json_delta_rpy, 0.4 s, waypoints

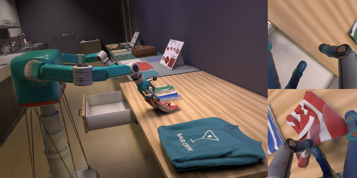R 655 -300 904, 51 13 -85, -83 -20 -52, 0, tips 0 -8 122, 75 0 122, 0 5 119, -75 0 122. L 526 298 908, 53 -1 -85, 85 1 53, 36, tips 0 25 123, 96 0 109, 0 -24 123, -95 0 110. Base. Camera 369 -1601 1357, 13 95 -29, 98 -17 -11

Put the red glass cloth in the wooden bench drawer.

{"right": {"position": {"x": 38.3, "y": 7.5, "z": 71.2}, "rotation": {"roll": -1.8, "pitch": 9.2, "yaw": -1.5}, "thumb": {"thumb_x": 0.0, "thumb_y": 24.6, "thumb_z": -20.7}, "index": {"index_x": -0.1, "index_y": 0.0, "index_z": 0.1}, "middle": {"middle_x": 0.0, "middle_y": -29.1, "middle_z": -26.9}, "ring": {"ring_x": 0.1, "ring_y": 0.0, "ring_z": 0.1}}, "left": {"position": {"x": -0.2, "y": -0.1, "z": -0.1}, "index": {"index_x": -0.4, "index_y": 0.0, "index_z": 0.5}, "middle": {"middle_x": 0.0, "middle_y": -0.1, "middle_z": 0.0}, "ring": {"ring_x": -1.6, "ring_y": 0.0, "ring_z": -1.6}}}
